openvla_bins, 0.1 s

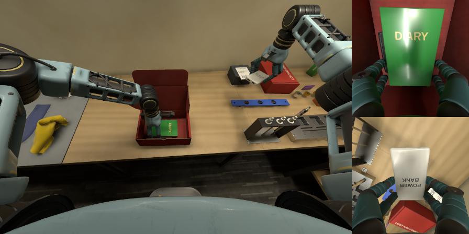R 399 -198 591, 0 55 83, -59 -68 45, 54, tips 19 -35 131, 19 35 131, -19 35 131, -19 -35 131. L -97 54 622, 0 55 83, 3 83 -55, 98, tips 19 57 131, 19 -57 131, -19 -57 131, -19 57 131. Base. Head -1 56. Camera 584, 0 -55 -83

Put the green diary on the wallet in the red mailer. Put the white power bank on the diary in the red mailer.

117 138 121 128 128 128 89 128 128 128 128 128 128 128 128 128 128 128 128 128 122 117 128 128 128 225 128 128 128 128 128 128 128 128 128 128 128 128 128 128 128 128 128
